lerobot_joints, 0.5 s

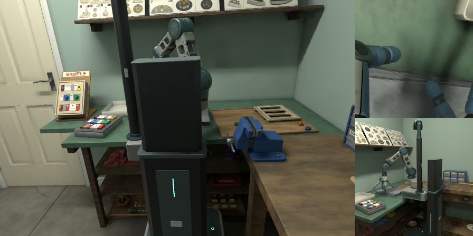R joints 34 -82 13 123 -1 38 80, 426 164 96, 6 8 -100, 85 -52 1, 56, tips 0 -37 157, 124 0 138, 0 37 157, -124 0 138. Torso joints 579. Base. Camera -894 -99 539, 92 10 -37, 8 -100 -6
{"j1.pos": 34.4, "j2.pos": -82.1, "j3.pos": 13.1, "j4.pos": 123.0, "j5.pos": -0.8, "j6.pos": 38.3, "j7.pos": 79.8, "grip.pos": 35, "thumb_x.pos": 0.0, "thumb_y.pos": -37.4, "thumb_z.pos": 157.2, "index_x.pos": 123.7, "index_y.pos": 0.0, "index_z.pos": 138.4, "middle_x.pos": 0.0, "middle_y.pos": 37.4, "middle_z.pos": 157.3, "ring_x.pos": -123.8, "ring_y.pos": 0.0, "ring_z.pos": 138.4, "t1.pos": 578.6, "forward.pos": 0.0, "left.pos": 0.0, "turn_left.pos": 0.0}

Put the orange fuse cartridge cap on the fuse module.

{"j1.pos": 46.3, "j2.pos": -71.0, "j3.pos": 12.2, "j4.pos": 123.9, "j5.pos": -1.5, "j6.pos": 39.5, "j7.pos": 65.8, "grip.pos": 35, "thumb_x.pos": 0.0, "thumb_y.pos": -37.0, "thumb_z.pos": 157.1, "index_x.pos": 123.8, "index_y.pos": 0.0, "index_z.pos": 138.3, "middle_x.pos": 0.0, "middle_y.pos": 37.5, "middle_z.pos": 157.2, "ring_x.pos": -124.1, "ring_y.pos": 0.0, "ring_z.pos": 138.1, "t1.pos": 578.1, "forward.pos": 0.0, "left.pos": 0.0, "turn_left.pos": 0.0}
